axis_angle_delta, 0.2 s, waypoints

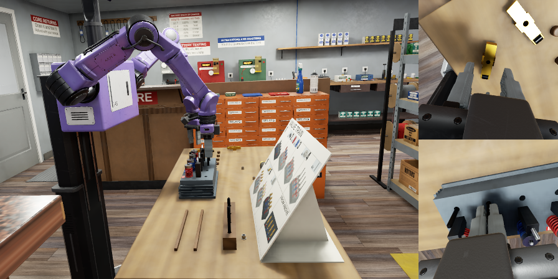R 471 -15 130, 0 0 -100, 9 -100 0, 7. L 334 367 79, 0 0 -100, 86 -51 0, 42. Base. Camera 663 -1134 474, -16 96 -25, 99 15 -5

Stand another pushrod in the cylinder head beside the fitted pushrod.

right position: 0.0 0.0 -0.8; rotation: 0.43 -0.56 0.71 0.4; gripper: 0.0
left position: 0.0 0.0 0.0
base: 0.0 0.0 0.0
